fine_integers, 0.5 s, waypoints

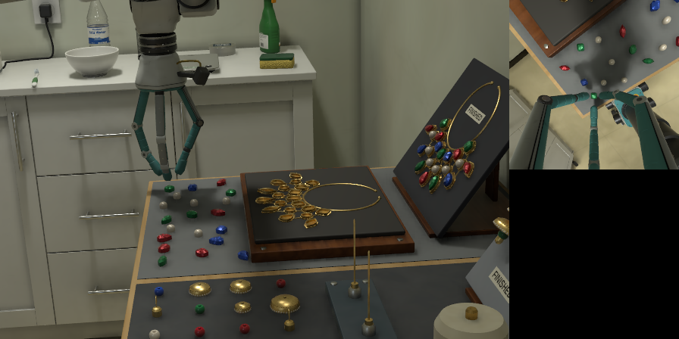R 391 132 38, 0 0 -100, -87 -50 0, 24, tips 0 -18 199, 16 9 199, -16 9 199. Base. Camera 569 -1212 489, -2 95 -32, 100 1 -4
39124,13201,3835,-27162,15715,7,2374,0,-1806,19935,1602,892,19918,-1612,890,19919,0,0,0

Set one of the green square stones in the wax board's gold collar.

39059,13192,585,-27095,15824,27,2371,0,-1817,19912,1664,929,19905,-1623,916,19906,1,1,0
